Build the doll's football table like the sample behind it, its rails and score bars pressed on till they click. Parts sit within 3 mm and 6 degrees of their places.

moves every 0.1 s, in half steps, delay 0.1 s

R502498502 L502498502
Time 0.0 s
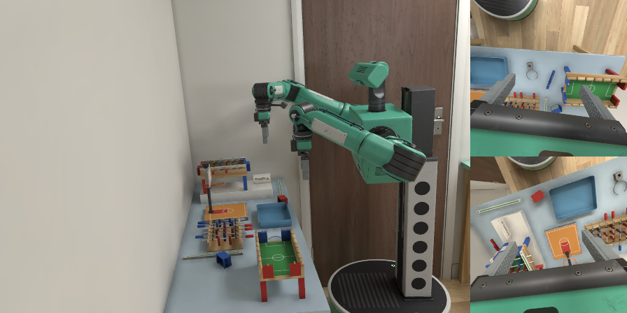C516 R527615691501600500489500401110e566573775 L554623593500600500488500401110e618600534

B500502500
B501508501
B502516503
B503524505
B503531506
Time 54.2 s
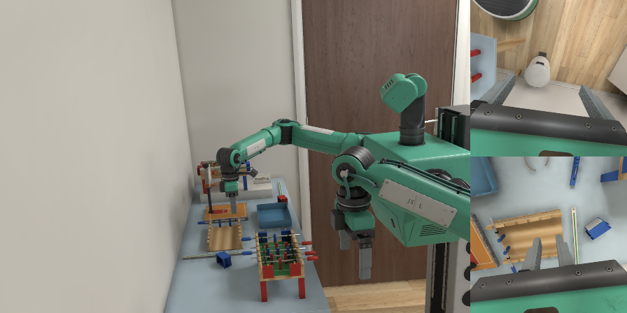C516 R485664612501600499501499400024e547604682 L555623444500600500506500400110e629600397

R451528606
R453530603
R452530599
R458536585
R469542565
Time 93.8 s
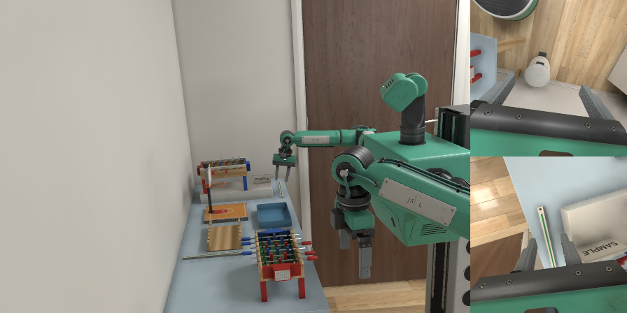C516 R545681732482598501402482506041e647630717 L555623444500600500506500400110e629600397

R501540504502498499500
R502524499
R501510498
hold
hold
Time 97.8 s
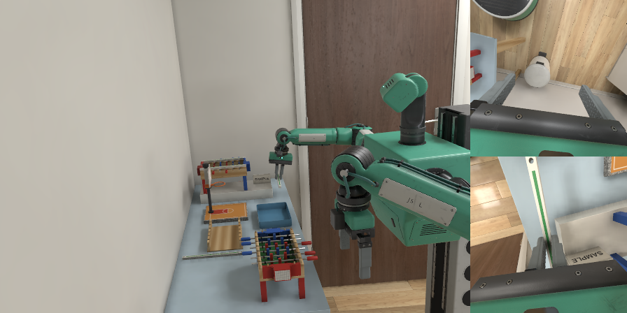C516 R540673722484599501401484504011e641628718 L555623444500600500506500400110e629600397

R479464383e452482508
R478480379499500496500e444476508
R477490378e435476504
R479492375499498496500
R479490375
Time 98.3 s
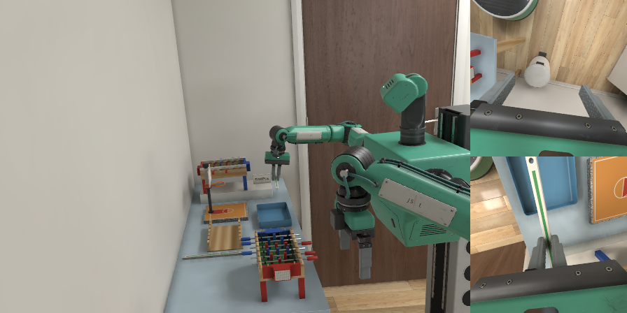C516 R533664690487599501401487503011e628623720 L555623444500600500506500400110e629600397

R479492375499498496500
R477490376
R477490376
R479490375497500497500e387456470
R479490375499498496500e383452461
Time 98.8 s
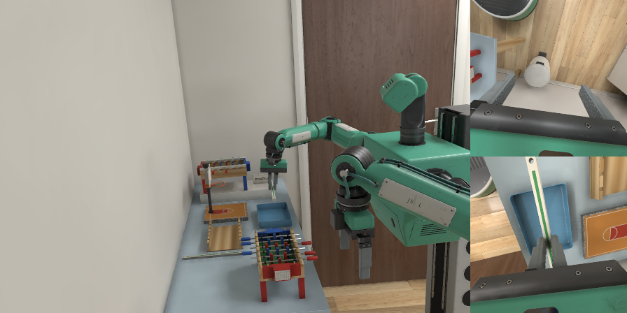C516 R527662656489599501401489502011e603614717 L555623444500600500506500400110e629600397

R477490378499498498500e381456449
R477492378499498496500e383462440
R477490376e384462429
R477490376498500499500e389464418
R477490376498500499500e395470411
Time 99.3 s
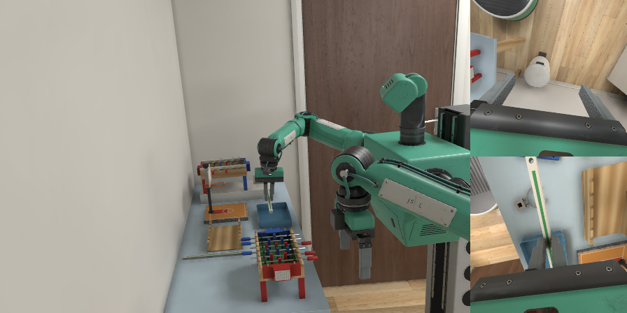C516 R521660622493600501400493501011e571602703 L555623444500600500506500400110e629600397

R477492378499498498500e402476405
R477496378499498498500e408482397
R479498377499500496500e417486393
R477498376e426486388
R477496378498498499500
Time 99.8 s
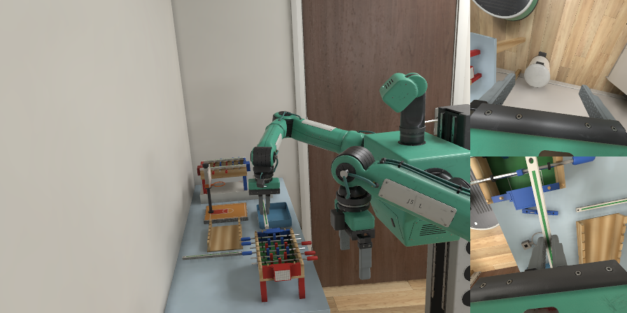C516 R514659588496600501400496501011e545595677 L555623444500600500506500400110e629600397

R478498379499498498500
R477498378499498496500
R479502385
R482508401
R486514431498500501500e482506424
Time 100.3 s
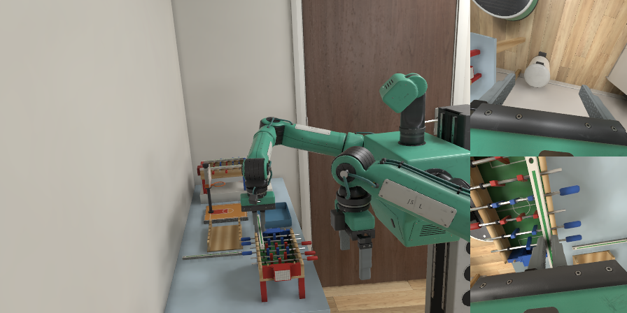C516 R508659555500600501400500499011e530595645 L555623444500600500506500400110e629600397

R491516463e490508459
R496512487e494508481
hold
R501500504500500500500
R501498504
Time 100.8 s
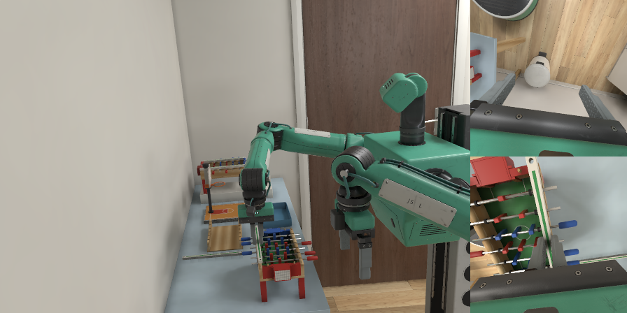C516 R506663544500600500400500499011e528596635 L555623444500600500506500400110e629600397

hold
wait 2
R501498504
R502498506
hold
hold
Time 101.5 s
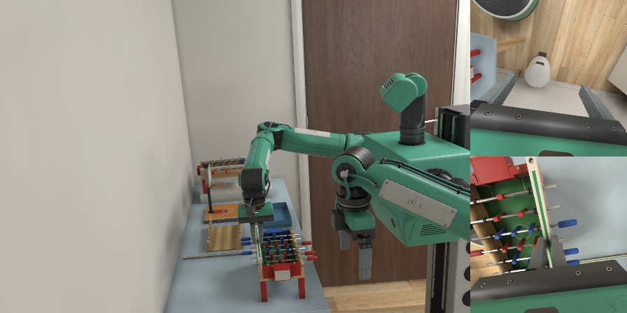C516 R506663544500600500400500499011e528596635 L555623444500600500506500400110e629600397

hold
R501500502
R501504502
R501508502
R501508502
R501510502
R502510501
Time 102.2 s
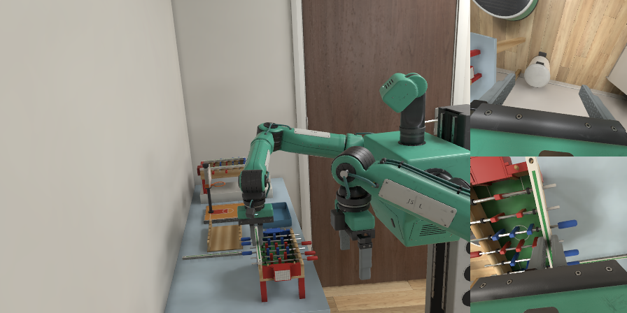C516 R506665544500600500400500499011e528597635 L555623444500600500506500400110e629600397

R503510503
R501510504
hold
hold
R501506502
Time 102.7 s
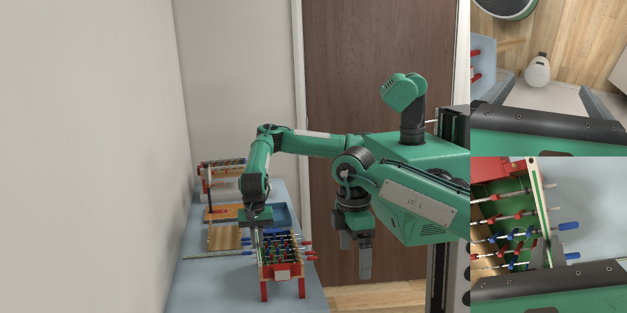C516 R506667544500600500400500499011e527598635 L555623444500600500506500400110e629600397

R501510502
R501514502
R501518502
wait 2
R501510502
R501504502
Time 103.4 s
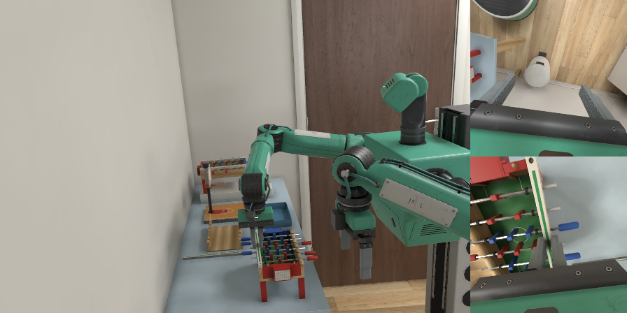C516 R506667544500600500400500499011e527599635 L555623444500600500506500400110e629600397

R501502502
R501498502
hold
hold
R501498502500500500511
hold
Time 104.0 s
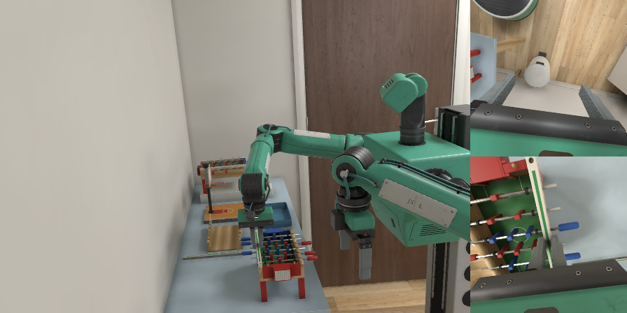C516 R506667544500600500400500499011e527599635 L555623444500600500506500400110e629600397

hold
hold
R503494503
R503488503
R502478501
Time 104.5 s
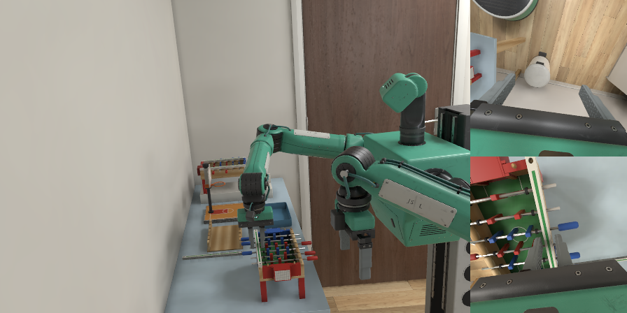C516 R505667545500600500400500499022e527598635 L555623444500600500506500400110e629600397

R502470501
R502468501
R502474501
R502484501
hold
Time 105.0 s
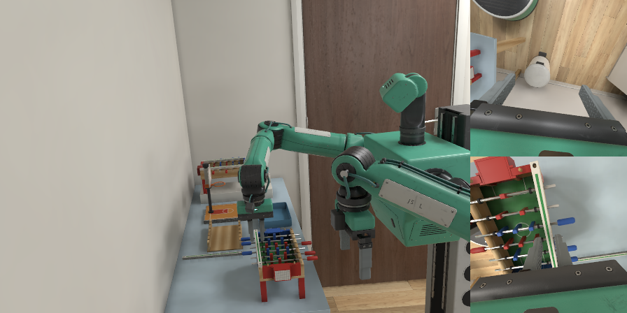C516 R506660544500600500400500499022e528595635 L555623444500600500506500400110e629600397

hold
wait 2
R496496514500490500506
R487494527500476500500
R474494547500458500500
R464496564500442500500
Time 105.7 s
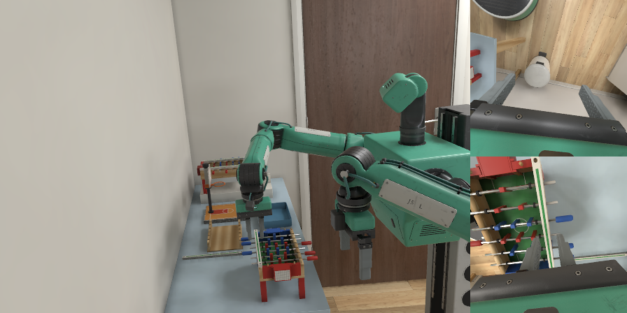C516 R504659547500600500400500491028e529595637 L555623444500600500506500400110e629600397

R458498577500430500500
R455502582500424500500e511516553
R455508582500422500500e513518552
R455516582500424500500e511524547
R454536580500426500500e510534543
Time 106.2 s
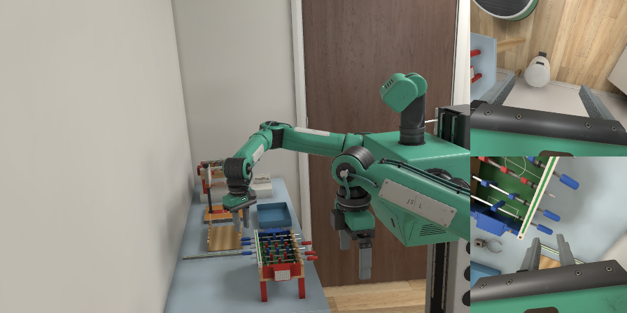C516 R493660566500600500425500434028e531599652 L555623444500600500506500400110e629600397

R456558579501426502500e509540539
R459576574501430502500e507544531
R460584572500434500500
R470584554500446500500
R480576539501464502500
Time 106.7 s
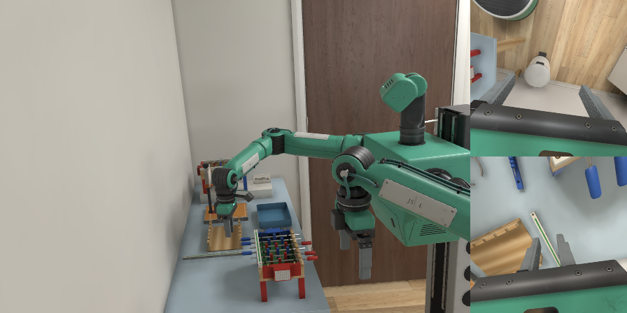C516 R480676586500600500482500402028e534610663 L555623444500600500506500400110e629600397

R490556522501480502500
R496532509
R502514501
R502504499500500500500
hold
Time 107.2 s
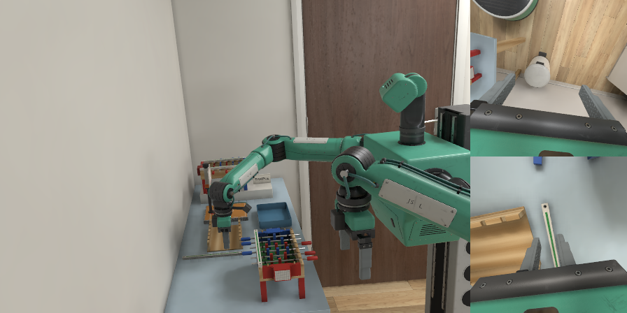C516 R477690592500600500499500400028e535617664 L555623444500600500506500400110e629600397

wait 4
R502498499
hold
hold
hold
R492500502
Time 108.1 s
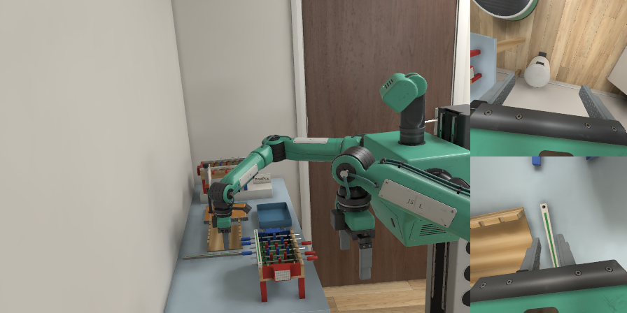C516 R477690591500600500500500400028e535617664 L555623444500600500506500400110e629600397

R482504501
R469508501
R456512500
R452516499
R454520499500498500500
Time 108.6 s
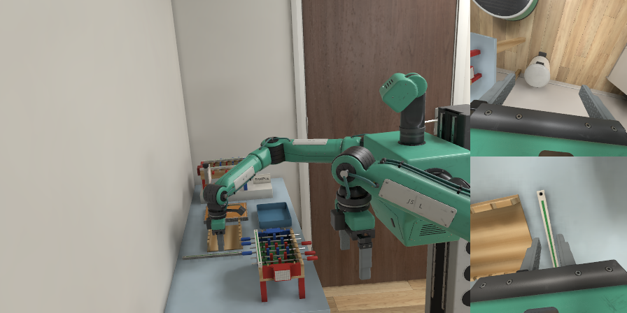C516 R471692591500600500500500400028e533619660 L555623444500600500506500400110e629600397

R467522501
R482524503
R494520502
R501512502
hold
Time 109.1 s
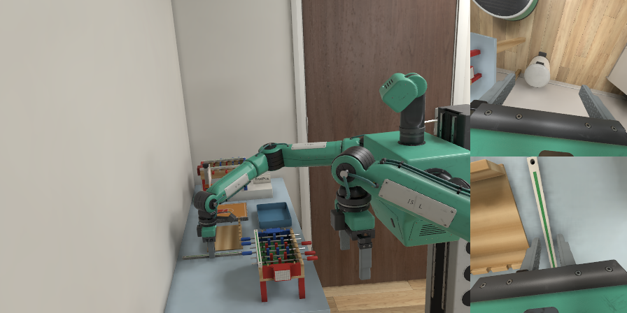C516 R463698591501600500501500400028e530623653 L555623444500600500506500400110e629600397

hold
hold
R501498502500500500472
hold
hold
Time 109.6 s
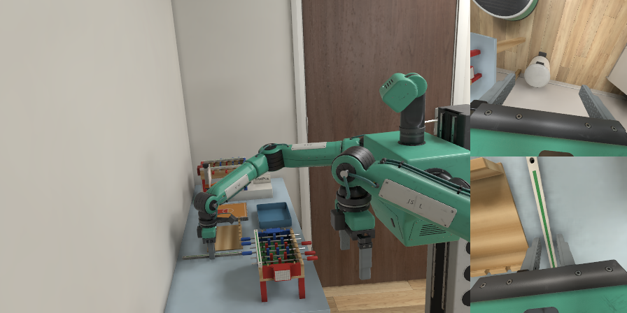C516 R463699591500600500500500400015e530623653 L555623444500600500506500400110e629600397

hold
R502488501
R502470501
R504442501501502502500
R508412498500504500500
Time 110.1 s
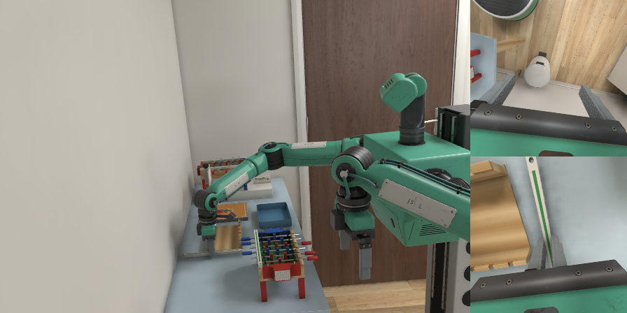C516 R463695591500600500500500400011e530622653 L555623444500600500506500400110e629600397

R518392491500508500500e504442507
R530388483500516500500
R545390475500526500500
R558398469499534498500
R570418461499540498500
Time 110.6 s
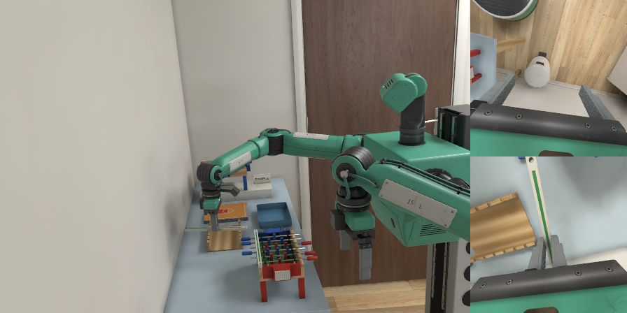C516 R470667586500600500485500401011e532608657 L555623444500600500506500400110e629600397

R584442451500548500500
R592468444500556500500
R601486438498562501500e501474489
R606498436498564499500
R610500433498566499500
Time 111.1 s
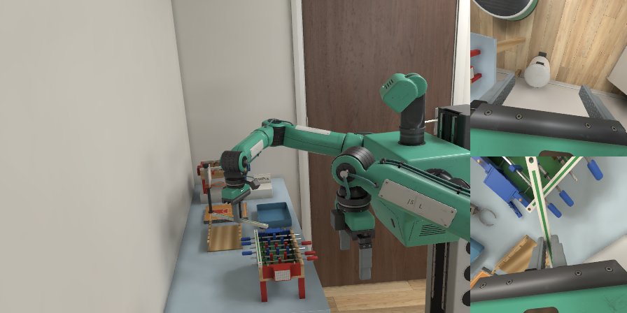C516 R494656571499600500439500420011e534598657 L555623444500600500506500400110e629600397

R610500433499566498500
R608500434500566500500
R608502435500566500500e490476451
R605504437498564499500e492472444
R594510444498558499500
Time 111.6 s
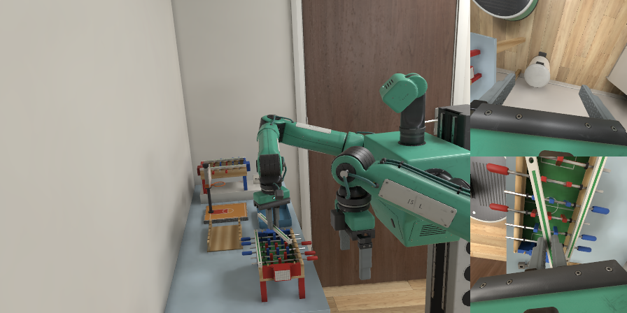C516 R523656553500600501405500469011e532592647 L555623444500600500506500400110e629600397

R575522456498546501500
R550528471500530500500
R525528486499514498500
R508518498
R502506501498502501500
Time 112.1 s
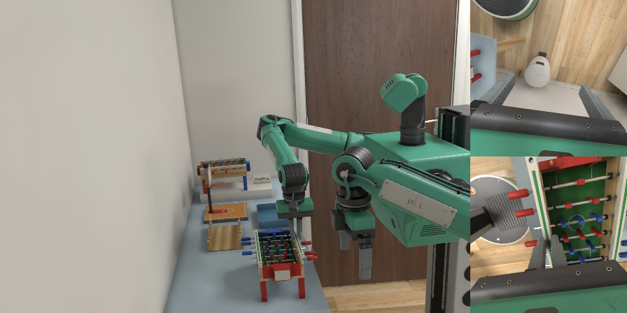C516 R537663544500600501400500499011e530590636 L555623444500600500506500400110e629600397

hold
hold
R501498502
R501500502
R501504504
R501506504
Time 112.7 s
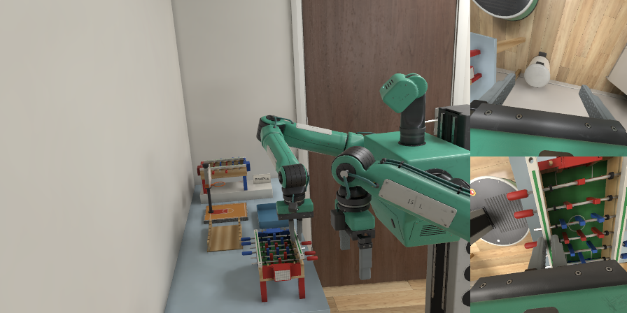C516 R537663544500600500400500500011e530590636 L555623444500600500506500400110e629600397

R501508504
R501510502
R501510502
R502510501
R502510501
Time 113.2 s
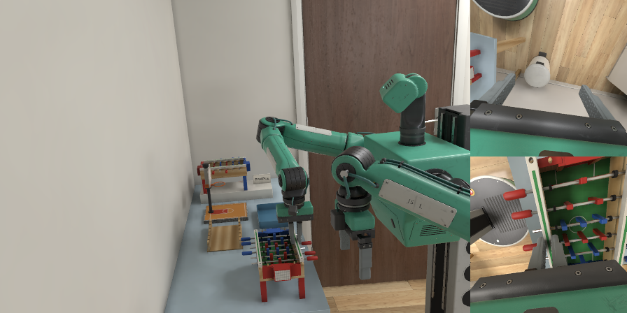C516 R537665545500600500400500500011e529592636 L555623444500600500506500400110e629600397

R502510499
hold
hold
R500506500
R500510500
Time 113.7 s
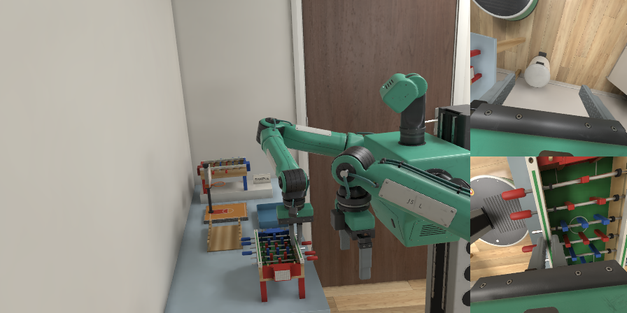C516 R537667545500600500400500499011e529593636 L555623444500600500506500400110e629600397

R500514500
R502518499
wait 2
R502512499
R502506499
R502502499
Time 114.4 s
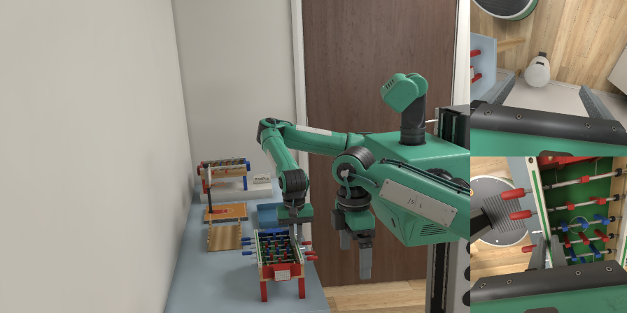C516 R537667545500600500400500500011e529593636 L555623444500600500506500400110e629600397

R502500499
hold
hold
R502498501
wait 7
R502498501500500500517
hold
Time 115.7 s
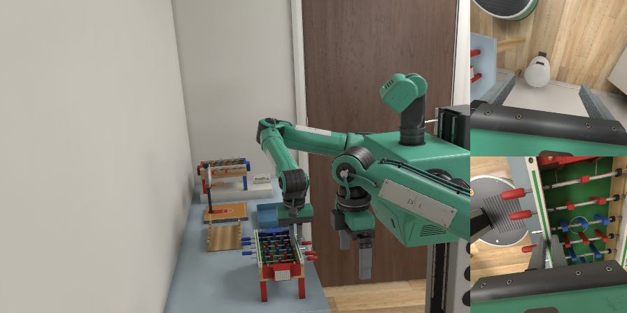C516 R537667545500600500400500500011e529593636 L555623444500600500506500400110e629600397

hold
hold
R501498504
R501492502
R500484500
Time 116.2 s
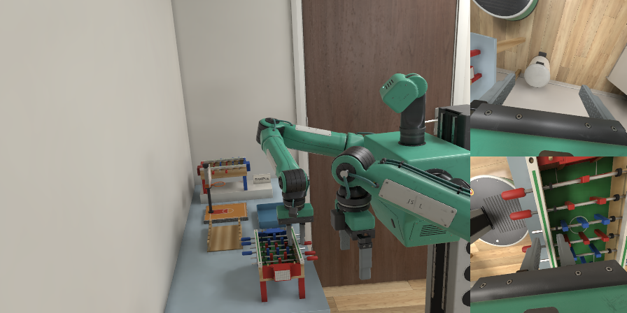C516 R537667545500600500400500500028e529593636 L555623444500600500506500400110e629600397

R502474499
R502468501
R501470502
R501480502
hold
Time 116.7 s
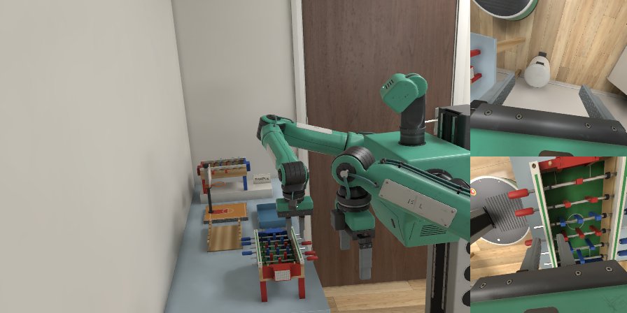C516 R537660544500600500400500500028e530590637 L555623444500600500506500400110e629600397

R502496501
hold
hold
R498492513498502501540
R491484526496504501540
R481482551494508500536
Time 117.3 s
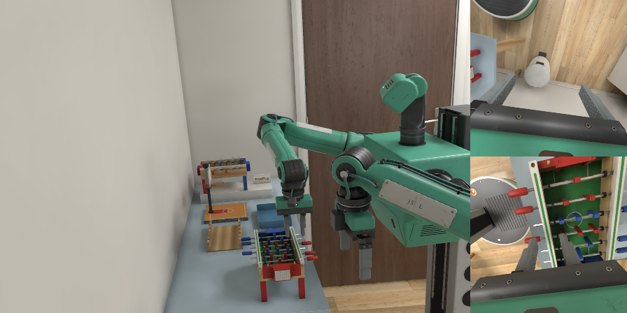C516 R536659546500600500400500501049e530589638 L555623444500600500506500400110e629600397

R474484574490512501500
R466490593488516501500
R460496601486516502500e545520618
R459500603486516502500e553526618
R458502601486518502500e559528610
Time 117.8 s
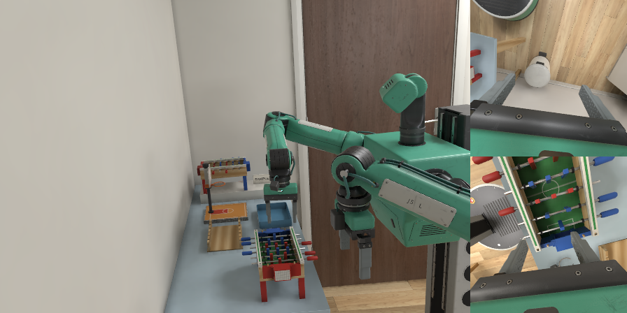C516 R527656568498599489401500513074e538592663 L555623444500600500506500400110e629600397

R462514592488516501500
R469530580490514503500
R479548556494510502500
R488560531496504501500
R495566512
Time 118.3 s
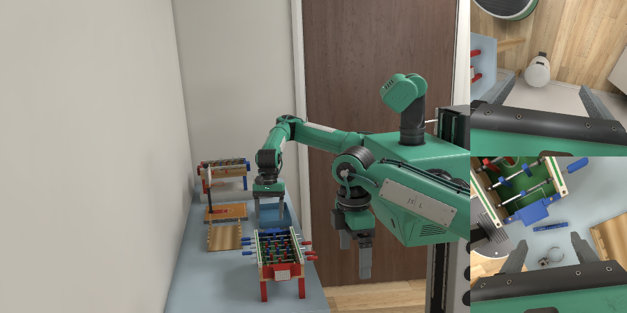C516 R518664588495598480403500525074e551601686 L555623444500600500506500400110e629600397

R501570504e493528496
R502568501e489526491
R502562499e489526491
R502548499
R502530501
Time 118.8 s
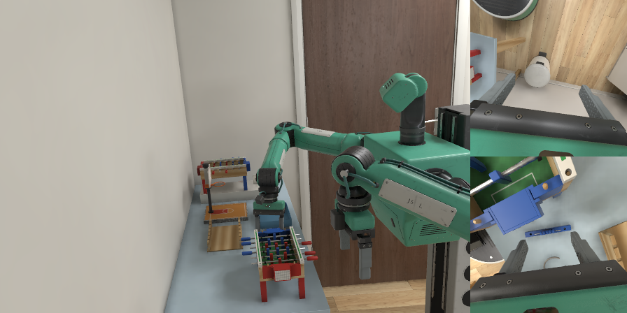C516 R518682588495598480403500525074e551609687 L555623444500600500506500400110e629600397

R501512502
R501502502
hold
hold
R504504499
R505512496
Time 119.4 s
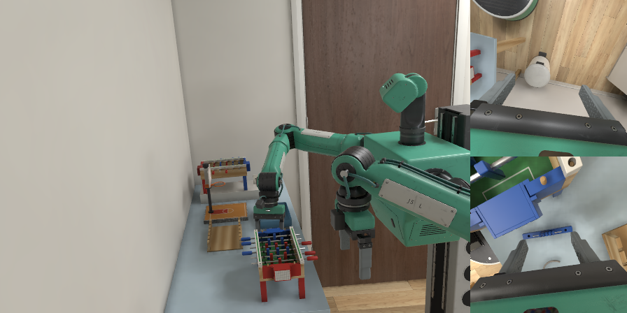C516 R518685588495598480403500525074e550611686 L555623444500600500506500400110e629600397

R505522496
R505532496
R504536499
R502534501
R502524501
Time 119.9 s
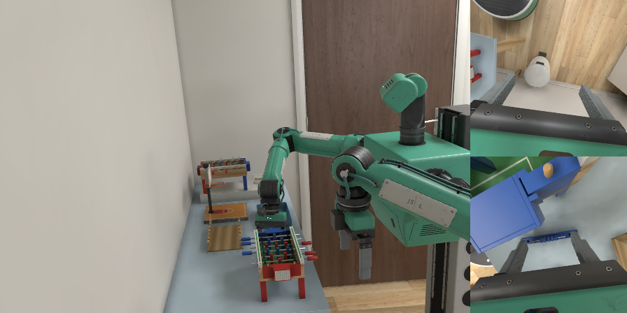C516 R519693587495598480403500525074e549615685 L555623444500600500506500400110e629600397

R502512499
R502504501
hold
hold
hold
R500498500500500500475
